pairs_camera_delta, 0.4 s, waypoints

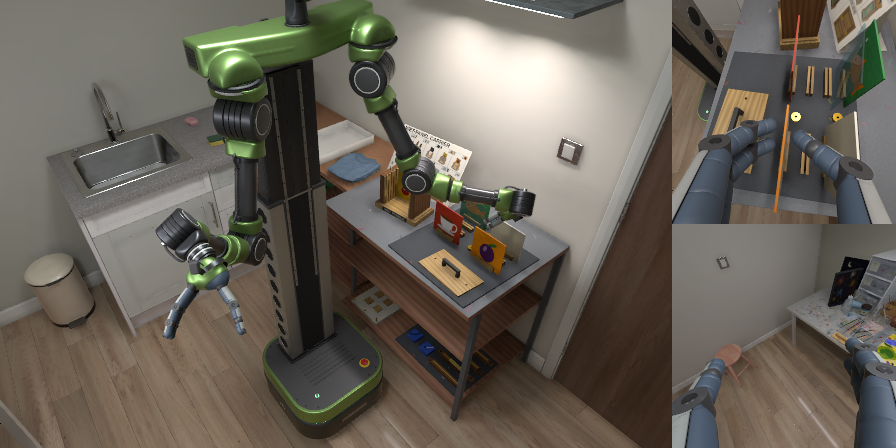R -270 218 978, 5 93 -36, -100 5 0, 126, tips 0 -75 146, 12 74 147, -12 74 147. L 575 -5 1755, -37 38 85, 80 -33 50, 17, tips 0 18 145, 12 -17 147, -12 -16 146. Base. Camera 1331, -4 -78 -63

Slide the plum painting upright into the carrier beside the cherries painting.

R: position x=-2 y=-3 z=+2 rotation rx=-0.1 ry=+0.1 rz=-0.1 | L: position x=-1 y=-2 z=+1 rotation rx=-0.1 ry=+0.0 rz=+0.0 thumb thumb_x=+0 thumb_y=+0 thumb_z=+0 index index_x=+0 index_y=+0 index_z=+0 middle middle_x=+0 middle_y=+0 middle_z=+0 | base forward=+16 left=-3 turn_left=+0.1
